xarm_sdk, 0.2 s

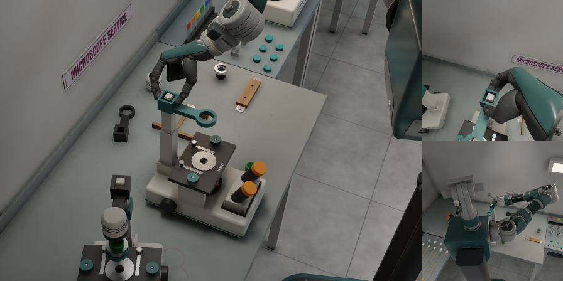R 518 -72 295, 16 51 -84, 95 -31 0, 29, tips 16 26 124, 23 70 125, 7 70 125, -10 43 56, -22 42 51. Base. Camera 385 862 1186, 3 -68 -73, -99 -9 5
arm.set_servo_cartesian([518.3, -72.5, 295.2, -179.7, -32.5, 71.7])
arm.set_gripper_position(254)
arm.move_thumb(15.7, 25.9, 123.9)
arm.move_index(23.5, 69.6, 125.2)
arm.move_middle(6.6, 69.7, 124.9)
arm.move_ring(-10.3, 43.0, 56.1)
arm.move_little(-22.0, 41.7, 50.6)
base.move(0.0, 0.0, 0.0)

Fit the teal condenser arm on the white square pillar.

arm.set_servo_cartesian([517.9, -73.6, 291.7, -179.6, -32.5, 72.1])
arm.set_gripper_position(126)
arm.move_thumb(18.2, 46.0, 117.8)
arm.move_index(22.3, 59.3, 122.8)
arm.move_middle(6.1, 60.4, 121.8)
arm.move_ring(-10.7, 42.4, 55.8)
arm.move_little(-21.6, 41.7, 50.5)
base.move(0.1, 0.0, 0.0)
